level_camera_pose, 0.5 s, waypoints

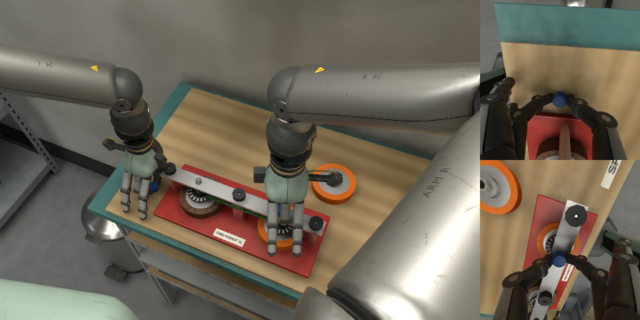R 59 717 387, 0 100 -4, -4 -4 -100, 14, tips 0 -18 145, 23 91 139, 0 13 146, -23 91 139. L -234 808 506, -2 100 -5, 42 6 91, 15, tips 0 17 144, 23 -77 145, 0 -16 146, -23 -77 145. Base. Camera 838, -3 82 58, 100 4 0
R515679347500600496496496400014t500500500i500500500m500500500r500500500 L442702377498600495542506591015t500500500i500500500m500500500r500500500 B500500500

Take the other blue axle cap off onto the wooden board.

R515676347499600496496496400000t500535480i500497501m500454465r500497501 L441702376498600495541506591000t500493498m500514495
